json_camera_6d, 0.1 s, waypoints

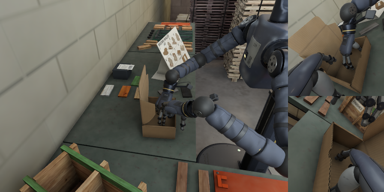R 117 114 1031, 2 82 57, -46 51 -72, 91, tips 15 -5 125, 24 98 125, 6 103 125, -10 40 66, -22 39 60. L 130 99 852, -11 69 72, 60 62 -51, 96, tips 15 12 123, 24 -106 124, 7 -106 125, -10 -40 66, -21 -39 59. Base. Camera 1528, -4 -82 -58
{"right": {"position": [0.117, 0.114, 1.031], "rotation": [0.887, 0.247, -0.391, -0.462, 0.514, -0.723], "gripper": 0.091, "thumb": [0.015, -0.005, 0.125], "index": [0.024, 0.098, 0.125], "middle": [0.006, 0.103, 0.125], "ring": [-0.010, 0.040, 0.066], "little": [-0.022, 0.039, 0.060]}, "left": {"position": [0.130, 0.099, 0.852], "rotation": [0.796, -0.373, 0.476, 0.595, 0.624, -0.506], "gripper": 0.096, "thumb": [0.015, 0.012, 0.123], "index": [0.024, -0.106, 0.124], "middle": [0.007, -0.106, 0.125], "ring": [-0.010, -0.040, 0.066], "little": [-0.021, -0.039, 0.059]}, "base": [0.000, 0.000, 0.000]}

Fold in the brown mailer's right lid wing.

{"right": {"position": [0.118, 0.122, 1.039], "rotation": [0.887, 0.239, -0.395, -0.460, 0.530, -0.713], "gripper": 0.074, "thumb": [0.015, 0.009, 0.126], "index": [0.023, 0.091, 0.126], "middle": [0.006, 0.093, 0.125], "ring": [-0.010, 0.040, 0.063], "little": [-0.021, 0.039, 0.057]}, "left": {"position": [0.128, 0.101, 0.853], "rotation": [0.787, -0.382, 0.484, 0.607, 0.617, -0.501], "gripper": 0.096, "thumb": [0.015, 0.012, 0.123], "index": [0.024, -0.106, 0.124], "middle": [0.007, -0.106, 0.125], "ring": [-0.010, -0.041, 0.066], "little": [-0.022, -0.039, 0.058]}, "base": [0.000, 0.000, -0.001]}
